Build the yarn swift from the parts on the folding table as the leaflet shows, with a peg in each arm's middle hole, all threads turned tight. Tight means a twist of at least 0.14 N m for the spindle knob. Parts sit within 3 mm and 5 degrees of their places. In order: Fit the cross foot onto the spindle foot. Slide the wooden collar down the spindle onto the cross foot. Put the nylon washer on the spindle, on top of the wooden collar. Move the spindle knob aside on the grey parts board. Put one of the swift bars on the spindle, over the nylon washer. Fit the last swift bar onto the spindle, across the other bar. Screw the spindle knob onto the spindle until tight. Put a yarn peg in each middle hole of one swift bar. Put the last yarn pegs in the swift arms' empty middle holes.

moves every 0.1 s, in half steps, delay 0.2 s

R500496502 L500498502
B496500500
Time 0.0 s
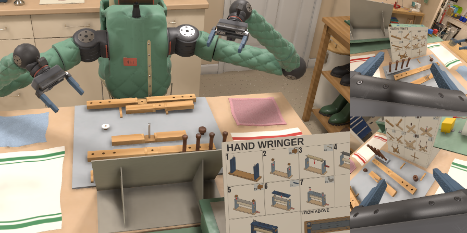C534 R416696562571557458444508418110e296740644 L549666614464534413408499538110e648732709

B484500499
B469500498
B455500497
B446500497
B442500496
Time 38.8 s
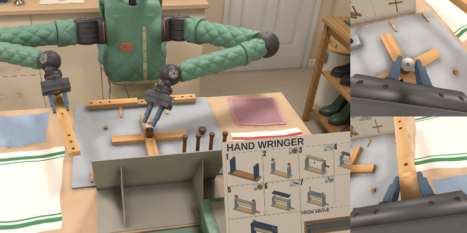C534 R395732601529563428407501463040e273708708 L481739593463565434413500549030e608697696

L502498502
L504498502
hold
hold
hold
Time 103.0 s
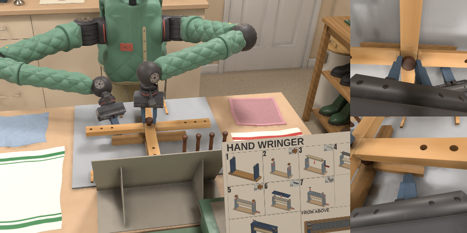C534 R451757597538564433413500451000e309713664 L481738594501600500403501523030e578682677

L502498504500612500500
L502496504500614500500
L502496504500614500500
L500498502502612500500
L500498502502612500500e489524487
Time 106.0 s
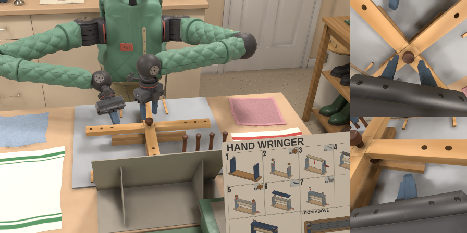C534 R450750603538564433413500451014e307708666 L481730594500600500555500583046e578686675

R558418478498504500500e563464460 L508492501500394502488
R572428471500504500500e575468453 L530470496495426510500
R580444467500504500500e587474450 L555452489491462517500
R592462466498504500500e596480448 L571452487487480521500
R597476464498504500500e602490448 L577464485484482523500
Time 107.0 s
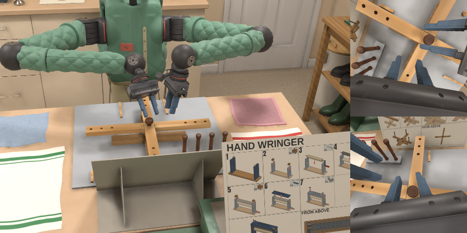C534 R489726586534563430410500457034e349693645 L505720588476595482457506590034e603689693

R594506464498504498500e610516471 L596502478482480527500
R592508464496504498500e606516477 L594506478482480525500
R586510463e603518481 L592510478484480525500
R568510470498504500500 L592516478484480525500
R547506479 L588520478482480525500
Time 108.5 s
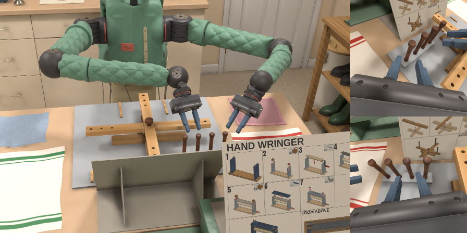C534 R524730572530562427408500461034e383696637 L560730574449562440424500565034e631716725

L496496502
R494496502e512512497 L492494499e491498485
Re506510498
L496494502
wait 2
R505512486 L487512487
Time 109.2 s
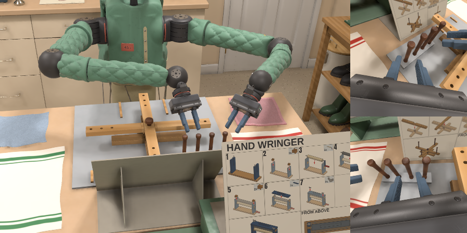C534 R523730571530562427408500461034e383695638 L559730574449562440424500565034e631715724

R512528469 L474526474
R517538459 L466536466
R517536459 L468534466
R512530465 L472528472
R510520473 L475522478
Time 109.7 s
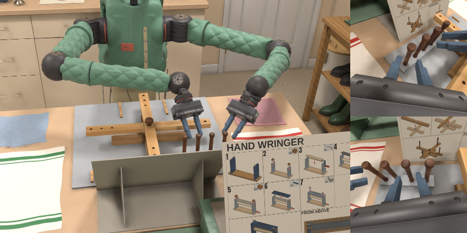C534 R527737565530562427408500461034e388701636 L554736568449562440424500565034e627717718

R505510486 L483510489
R500502496 L492500497
hold
R498496502500500498466 L498496502500498500466
Re514506499
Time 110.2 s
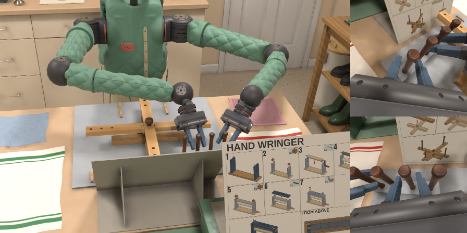C534 R529741559530562427408500461034e390703636 L550741564449562440424500565034e625718715

R498498502500500500500
hold
hold
R496496502
hold
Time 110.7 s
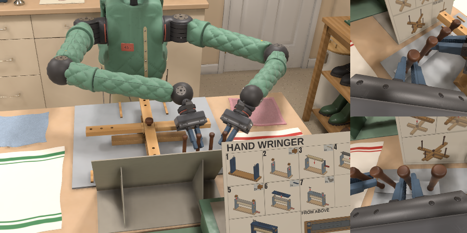C534 R529741559530562427408500461013e390702636 L550741564449562440423500564013e625718714

hold
hold
R498486502 L498486502
R498474502 L498474502
R498458502 L498456504
R495448508 L496444502
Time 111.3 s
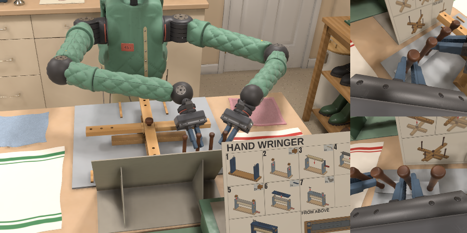C534 R529739559530562427408500461013e390701636 L550739564449562440423500564013e625717714

R478440535500494500500 L490424493500498498500
R458444561500488500500e445480507 L481412483500494498500e474462464
R445448577500484498500e429482508 L458418463500490500500
R443450585500482500500e423484511 L439438444500488500500
R442456587502482500500e425488513 L428468431500488500500
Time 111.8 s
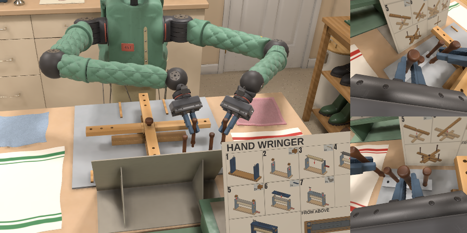C534 R522726570536561429411500455013e378694638 L547721560452562438421500561013e621708709

R444464587502482500500e425492515 L426486427498490500500
R442466590500482500500e425494517 L418494433498490500500
R440476592500484500500e425498519 L409494448498490500500
R438484596502484500500 L398494467500490500500
R438492596502484500500 L395494487500490498500
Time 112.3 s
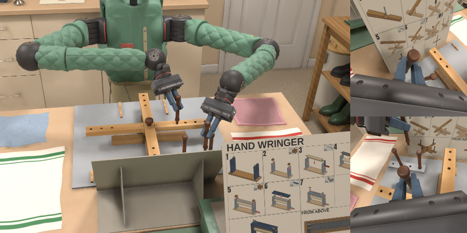C534 R507717593546561436419500442013e356690643 L526717542458562434416500554013e604702691

R438498594500484500500e426516523 L395496505498490500500
R438504596500484500500e426514527 L393500519498492500500
R438506594502484500500e424512531 L396500527500490500500
R438510594502482500500e424518533 L402506530500490500500
R438512594500482500500e426522535 L422516523500494500500
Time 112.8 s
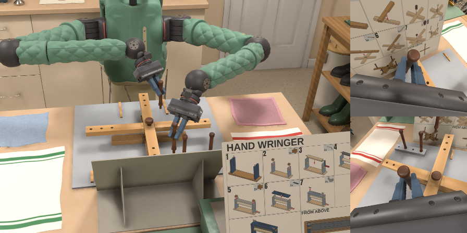C534 R490717617555561443428500431013e335691651 L499717543464562430411500546013e593695683

R442512591500484500500e430522536 L451524515500496500500
R453510573502486502500 L479516509
R468508554502490502500
R486506531500494500500
hold
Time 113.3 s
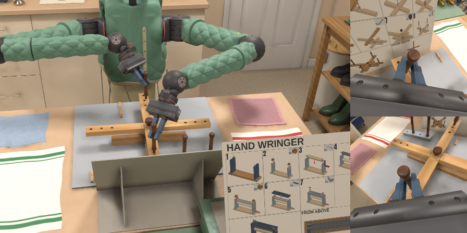C534 R476720637561562451437500422013e318694660 L487721546467562429409500542013e589694680

R500498502
hold
hold
hold
R504496504
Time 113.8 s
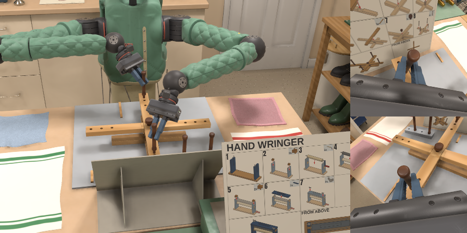C534 R475720638562561451438500421013e316695661 L487721546467562429410500543013e589694680

R506498504 L506496504
R506498502
hold
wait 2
R500504502 L500504502
R500512502502500502500 L500510500
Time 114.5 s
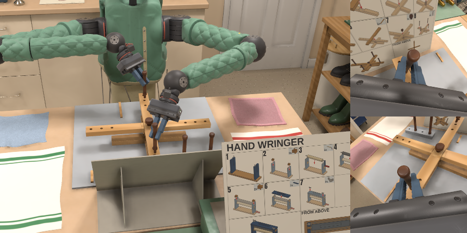C534 R476721638562561451438500421013e317695660 L487721546467562429410500543013e589694681

R500516500 L502512500502500500500
R500514500500500500500 L502510502
R502512502 L500510502
R502510504e504510496 L500510502
Re506506496 L500508502
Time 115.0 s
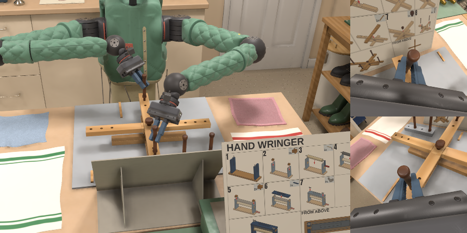C534 R476724638562562451438500421013e317697660 L487724546467562429410500543013e589696680

R502504502 L502506502
hold
hold
R502506500 L502508500
R504510500 L500514500
R504514500 L500516500
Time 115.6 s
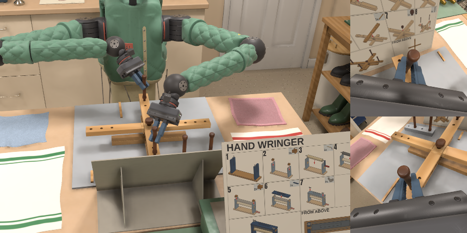C534 R476725638562561451438500421013e317697660 L487725546466562429410500543013e589696680

R504516500 L500516500
R504516500 L502516500
R504516500 L502518500
R504518500 L502520498
R504518500 L500520498
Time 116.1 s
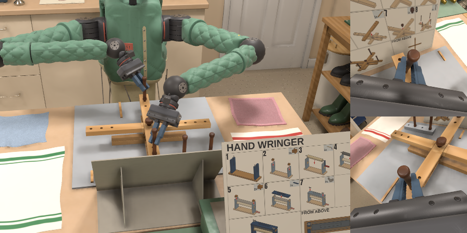C534 R476728638562561451438500422013e317699660 L487727546466562429410500543013e589698680

R504516500
L502520498
hold
hold
R502506502 L502510500
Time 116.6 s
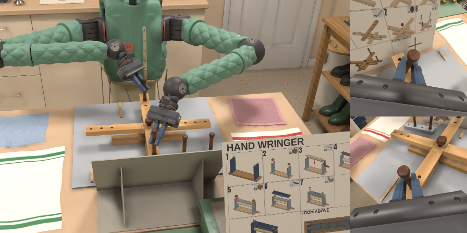C534 R476728638562561451438500421013e317700659 L487727546466561429410500543013e589698680

R502498504e506496498 L502500504
R502496504e500492500 L502498504
R502498504502500502521 L502498504500498500521
hold
R502498506500500500500
L502496504
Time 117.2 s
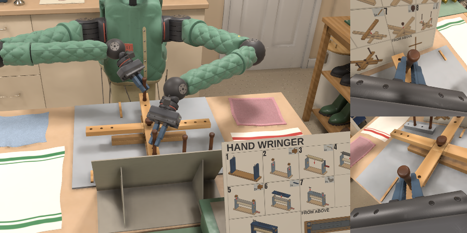C534 R476728638562562452438500421013e317698660 L487728546467562429409500542013e590698680

R500496504
hold
R500496504 L502496506
R491492509 L505490514
R481484519 L512482527e510496507
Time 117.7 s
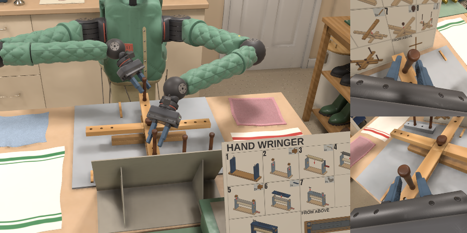C534 R476728638562562452438501421034e317698660 L487728546467562429409500542034e590698680

R466470532 L519470543e523488519
R460456538 L528462556
R475434516 L551460553500498500500
R503412484e506460504 L572462539500494500500
R525404458e529454490 L590478532502490500500
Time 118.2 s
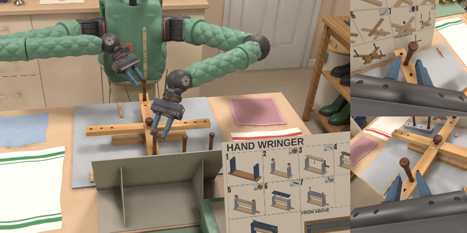C534 R468721644562562452438500421034e310694666 L492721556467562429409500542034e599693688

R534410442e537462482 L596490532502490500500
R539424428500502500500 L594498536500490500500
R543438417 L596504538500490500500
R548460411498502500500e561494462 L590516538500490500500e545518549
R548478403e563500462 L588526536500490500500e543518549
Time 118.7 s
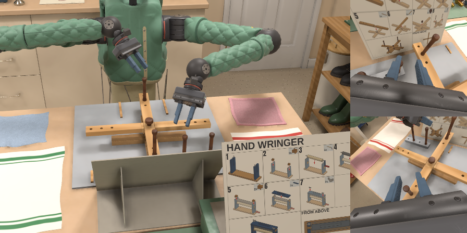C534 R476698630562562452438501422034e319684662 L516718565474562426406500533034e614694703

R548494403e563508462 L584536533500490500500e539526545
R548508403e563518460 L576542531500490500500e534530540
R548524403e563526460 L561540524500492498500
R546538405498502500500 L541530519500494498500
R540552410 L517516509
